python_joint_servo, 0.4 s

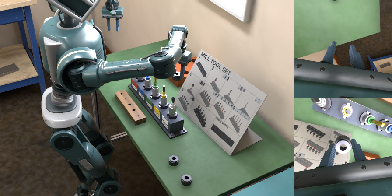R joints 105 24 -102 92 -77 84 -160, 471 -70 1041, 0 -1 -100, -73 69 -1, 41. L joints 114 109 -103 128 -90 103 -88, 258 449 1027, -1 0 -100, -95 30 1, 34. Torso joints 431. Base. Camera 35 -1441 2014, 17 77 -61, 98 -21 0
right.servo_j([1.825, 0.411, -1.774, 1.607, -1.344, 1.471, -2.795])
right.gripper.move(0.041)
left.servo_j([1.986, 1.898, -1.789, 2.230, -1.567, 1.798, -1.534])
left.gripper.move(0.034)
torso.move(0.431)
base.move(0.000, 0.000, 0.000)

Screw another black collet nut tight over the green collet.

right.servo_j([1.880, 0.357, -1.694, 1.800, -1.292, 1.501, -2.695])
right.gripper.move(0.030)
